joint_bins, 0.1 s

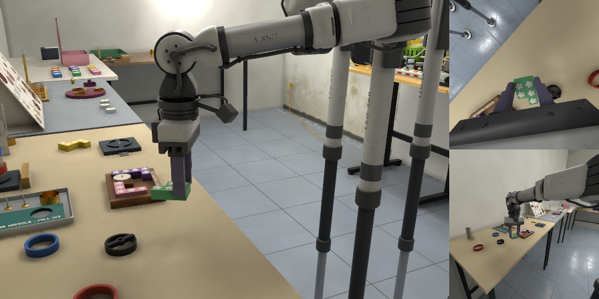R joints -105 99 97 108 83 80 8, 536 382 88, 0 1 -100, 15 99 1, 41. Torso joints 631. Base. Camera 483 1067 392, -3 -94 -33, -100 3 -1

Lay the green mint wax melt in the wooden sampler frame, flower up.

134 128 127 133 129 128 142 86 128 128 128 128
